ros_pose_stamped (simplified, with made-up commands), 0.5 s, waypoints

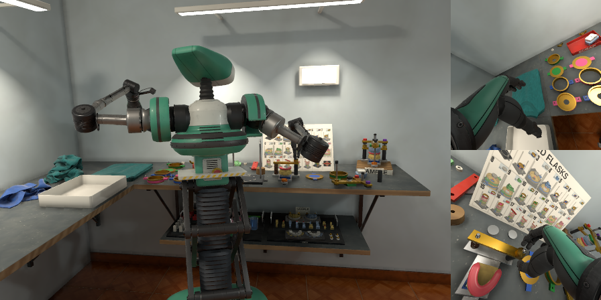R 316 -507 121, 0 0 -100, 87 -50 0, 33, tips 15 23 124, 24 71 125, 7 71 125, -10 40 66, -21 40 59. L 398 332 336, 0 1 -100, -100 -1 0, 96, tips 15 12 123, 21 -106 124, 4 -106 125, -13 -107 122, -28 -104 102. Base. Camera -1461 141 523, 97 -14 -19, -15 -99 -3
right_pose: {position: {x: 0.3155, y: -0.5070, z: 0.1209}, orientation: {x: 0.866, y: 0.499, z: 0.002, w: 0.000}}
right_gripper: {position: 0.0330}
right_thumb: {thumb_x: 0.0145, thumb_y: 0.0230, thumb_z: 0.1239}
right_index: {index_x: 0.0240, index_y: 0.0708, index_z: 0.1254}
right_middle: {middle_x: 0.0066, middle_y: 0.0711, middle_z: 0.1255}
right_ring: {ring_x: -0.0102, ring_y: 0.0403, ring_z: 0.0658}
right_little: {little_x: -0.0213, little_y: 0.0397, little_z: 0.0589}
left_pose: {position: {x: 0.3976, y: 0.3325, z: 0.3357}, orientation: {x: -0.710, y: 0.704, z: 0.006, w: 0.003}}
left_gripper: {position: 0.0960}
left_thumb: {thumb_x: 0.0151, thumb_y: 0.0120, thumb_z: 0.1231}
left_index: {index_x: 0.0211, index_y: -0.1057, index_z: 0.1242}
left_middle: {middle_x: 0.0040, middle_y: -0.1062, middle_z: 0.1253}
left_ring: {ring_x: -0.0125, ring_y: -0.1069, ring_z: 0.1216}
left_little: {little_x: -0.0281, little_y: -0.1044, little_z: 0.1022}
base: {forward: 0.0000, left: 0.0000, turn_left: 0.000}

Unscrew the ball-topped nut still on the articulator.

right_pose: {position: {x: 0.3195, y: -0.5050, z: 0.1172}, orientation: {x: 1.000, y: 0.009, z: 0.000, w: -0.001}}
right_gripper: {position: 0.0331}
right_thumb: {thumb_x: 0.0144, thumb_y: 0.0229, thumb_z: 0.1239}
right_index: {index_x: 0.0240, index_y: 0.0710, index_z: 0.1252}
right_little: {little_x: -0.0215, little_y: 0.0387, little_z: 0.0598}
left_pose: {position: {x: 0.3980, y: 0.3324, z: 0.3356}, orientation: {x: -0.710, y: 0.704, z: 0.006, w: 0.003}}
base: {forward: 0.0000, left: -0.0002, turn_left: 0.000}
